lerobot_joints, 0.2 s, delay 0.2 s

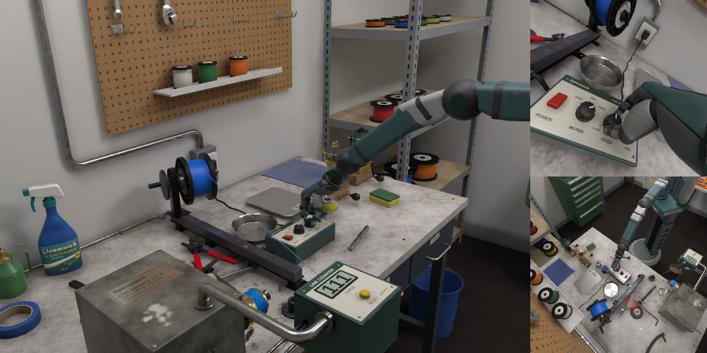R joints -35 84 48 13 21, 650 452 878, -13 17 -98, 94 33 -6, 12, tips 18 26 124, 15 63 125, 6 44 64. Torso joints 811. Base. Camera -545 971 1546, 89 -28 -37, -31 -95 -3
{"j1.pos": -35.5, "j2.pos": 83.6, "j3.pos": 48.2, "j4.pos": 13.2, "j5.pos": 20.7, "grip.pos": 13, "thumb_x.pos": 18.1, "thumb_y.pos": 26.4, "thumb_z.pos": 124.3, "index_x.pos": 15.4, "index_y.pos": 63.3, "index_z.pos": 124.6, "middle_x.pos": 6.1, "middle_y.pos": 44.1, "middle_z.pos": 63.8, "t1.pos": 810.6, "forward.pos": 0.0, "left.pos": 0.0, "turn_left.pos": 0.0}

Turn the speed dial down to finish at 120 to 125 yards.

{"j1.pos": -36.6, "j2.pos": 85.6, "j3.pos": 42.3, "j4.pos": 18.9, "j5.pos": -3.7, "grip.pos": 0, "thumb_x.pos": 18.2, "thumb_y.pos": 65.3, "thumb_z.pos": 106.3, "index_x.pos": 22.3, "index_y.pos": 28.2, "index_z.pos": 106.5, "middle_x.pos": 6.1, "middle_y.pos": 45.5, "middle_z.pos": 62.5, "t1.pos": 810.7, "forward.pos": 0.0, "left.pos": 0.0, "turn_left.pos": 0.0}
